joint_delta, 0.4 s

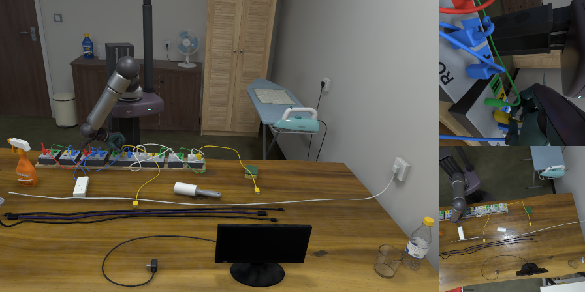R joints 15 66 -35 110 -134 -81 -77, 271 -102 835, 29 61 -74, -90 43 0, 0, tips 14 36 105, 20 55 109, 7 44 70, -10 40 61, -21 39 56. Torso joints 736. Base. Camera 1828 -489 1647, -77 48 -43, 50 87 7

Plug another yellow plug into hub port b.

R504514507490507505500501t504510496i501487492m500500496r500500497l500500497 B500500500
